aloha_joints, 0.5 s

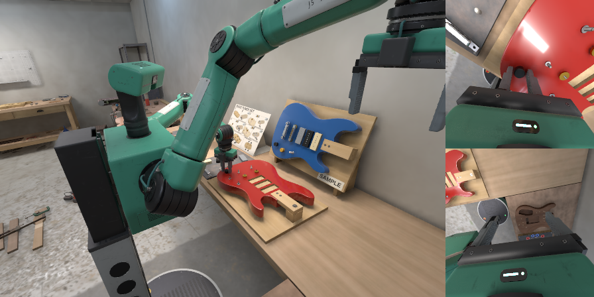R joints 146 -7 93 78 -145 -104 -77, 387 -568 543, 0 0 -100, 0 -100 0, 110. L joints 104 37 -110 125 -87 75 -66, 449 125 86, 1 0 -100, 48 -88 0, 31. Torso joints 625. Base. Camera -19 -737 655, 42 81 -41, 87 -49 -6
[1.820, 0.652, -1.913, 2.173, -1.521, 1.309, -1.159, 0.28, 2.555, -0.115, 1.619, 1.364, -2.529, -1.810, -1.348, 1.00, 0.625, 0.000, 0.000, 0.000]

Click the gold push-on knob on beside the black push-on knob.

[1.823, 0.653, -1.912, 2.173, -1.516, 1.311, -1.162, 0.30, 2.555, -0.115, 1.620, 1.365, -2.529, -1.809, -1.348, 1.00, 0.625, 0.000, 0.000, 0.000]
